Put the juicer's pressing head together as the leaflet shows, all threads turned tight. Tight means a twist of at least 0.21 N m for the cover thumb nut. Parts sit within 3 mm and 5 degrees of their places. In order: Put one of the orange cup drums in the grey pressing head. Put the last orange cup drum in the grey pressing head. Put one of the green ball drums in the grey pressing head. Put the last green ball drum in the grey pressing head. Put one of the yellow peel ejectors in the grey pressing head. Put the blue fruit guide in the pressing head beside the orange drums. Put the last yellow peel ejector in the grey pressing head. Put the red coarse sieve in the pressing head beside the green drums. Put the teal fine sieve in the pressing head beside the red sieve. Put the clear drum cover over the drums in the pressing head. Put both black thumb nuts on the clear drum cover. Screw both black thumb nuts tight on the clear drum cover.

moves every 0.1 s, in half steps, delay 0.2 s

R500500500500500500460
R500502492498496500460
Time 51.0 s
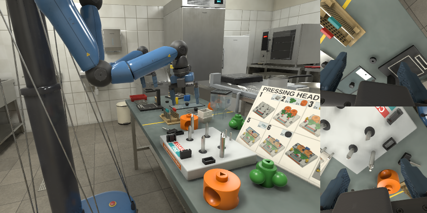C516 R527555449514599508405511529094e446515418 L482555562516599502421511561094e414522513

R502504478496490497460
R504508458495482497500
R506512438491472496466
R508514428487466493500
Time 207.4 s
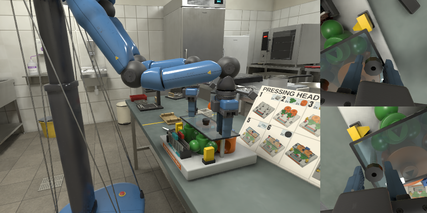C516 R555572403500600500475500597039e477517419 L537572459500600500516500599039e471513505

R500500500500394500500 L500500500500394500500
R500500500500396500500 L500498500500394500500
R500498500500394500500 L500498500500394500500
R498498500500394500500 L498500500500394500500
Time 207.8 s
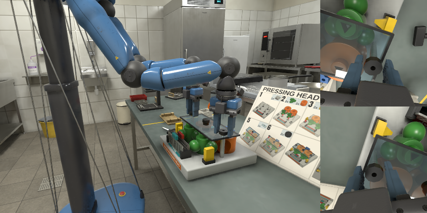C516 R555572403500600500413500550039e477517419 L537572460500600500440500580039e471513505

R500498500500394500500 L498500500500394500500
R500500500500394502500 L500498500500394500500
R500500500500394502500 L500498500500394500500
R500500502500394500500 L500500500500394500500
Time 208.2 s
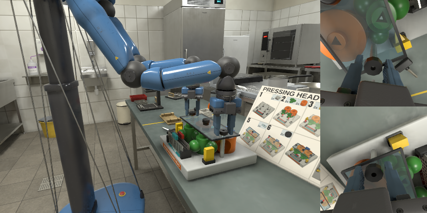C516 R555572403500600500404500472039e477517419 L537572460500600500401500512039e471513505

R498498502500396500500 L498500500500396500500
R498498500500394500500 L498498500500394500500
R500498500500394500500 L500498502500394500500
R500500500500394500500 L500500500498394500500
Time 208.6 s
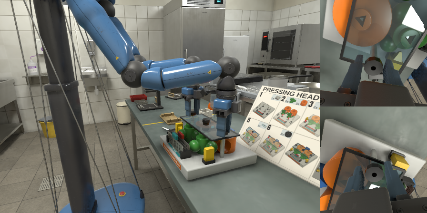C516 R555572403500600500454499411039e477517419 L537572459500600500423500437039e471513505

R500500500500394500500 L500500500498394500500
R500500500500394502500 L500500500500394502500
R500498500500396500500 L500498500500396502500
R500498500500396500500 L500498500500396500500
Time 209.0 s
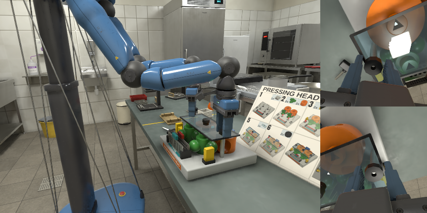C516 R555572403500600500523500403039e476518419 L537572460500600500483500401039e471513505

R498500500500394500500 L500500500500394500500
R500498500500394500500 L498500500500394500500
R500498500500394500500 L498498500500394500500
R500500500500394500500 L500498500500394500500
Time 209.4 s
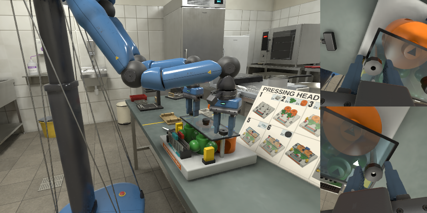C516 R555572403500600500586500449039e477517419 L537572460500600500559500419039e471513505

R498500500500394500500 L500500500500394500500
R498500500500394500500 L500500500500394500500
R500498500500394500500 L500500500500394500500
R500498500500402500500 L500498500500402500500
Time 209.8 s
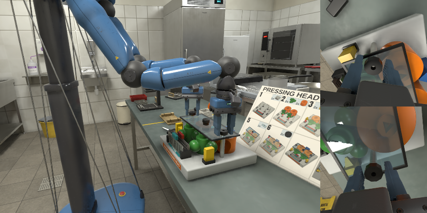C516 R555572403500600500596500527039e477517419 L537572460500600500599500486039e471513505

R500498500500440500500 L500498502500438500500
R500500500500478500500
hold
R500500500500502500482 L498500500500500500483
